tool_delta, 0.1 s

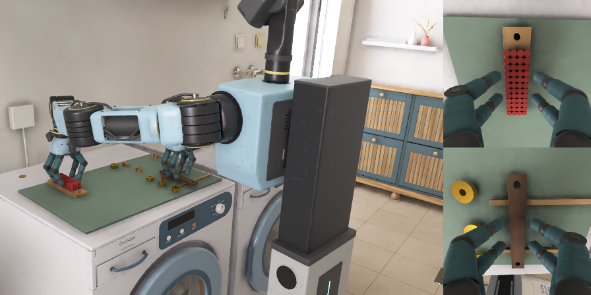R -115 530 1361, 0 100 0, 64 0 76, 35, tips 19 -25 131, 19 25 131, -19 25 131, -19 -25 131. L -446 521 1241, 0 100 1, 63 -1 77, 43, tips 18 29 131, 19 -29 131, -19 -29 131, -19 29 131. Base. Camera 1420, 2 30 95, 100 -6 0

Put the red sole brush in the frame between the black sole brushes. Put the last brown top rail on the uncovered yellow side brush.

R500500513500500500499t500500500i500499500m500499500r500501500 L500499504500500500501t500500500i500500500m500499500r500500500
